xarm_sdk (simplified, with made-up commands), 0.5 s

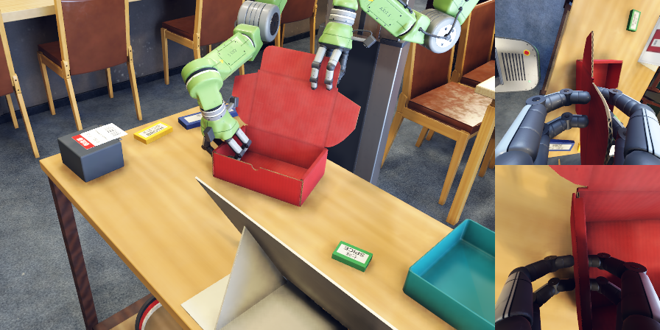R 488 -111 18, -30 12 -94, -1 99 13, 5, tips 18 -11 128, 18 11 127, -18 11 127, -18 -11 126. L 333 63 210, 34 2 -94, 94 5 34, 5, tips 19 29 139, 18 8 122, -18 8 122, -18 29 146. Base. Camera 1336 441 672, -72 -42 -56, -53 85 4
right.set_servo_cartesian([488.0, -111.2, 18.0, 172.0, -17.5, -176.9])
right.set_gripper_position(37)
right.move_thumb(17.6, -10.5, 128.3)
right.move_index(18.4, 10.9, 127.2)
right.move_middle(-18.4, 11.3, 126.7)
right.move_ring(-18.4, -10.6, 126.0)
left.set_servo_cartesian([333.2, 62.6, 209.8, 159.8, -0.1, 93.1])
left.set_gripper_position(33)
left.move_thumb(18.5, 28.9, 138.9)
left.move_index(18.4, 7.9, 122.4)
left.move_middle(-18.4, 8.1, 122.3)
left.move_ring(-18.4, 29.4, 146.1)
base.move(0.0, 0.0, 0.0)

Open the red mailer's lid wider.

right.set_servo_cartesian([484.7, -112.0, 10.6, 171.7, -18.0, -176.7])
right.set_gripper_position(0)
right.move_thumb(18.7, -0.1, 121.4)
right.move_index(18.4, -6.7, 116.9)
right.move_middle(-18.4, -4.0, 118.4)
right.move_ring(-18.4, 4.5, 117.7)
left.set_servo_cartesian([333.8, 62.5, 209.6, 159.9, -0.1, 93.1])
left.set_gripper_position(0)
left.move_thumb(18.5, 17.9, 135.9)
left.move_index(18.4, 17.6, 115.5)
left.move_middle(-18.4, 17.7, 115.4)
left.move_ring(-18.4, 29.4, 147.1)
base.move(-0.1, 0.0, 0.0)
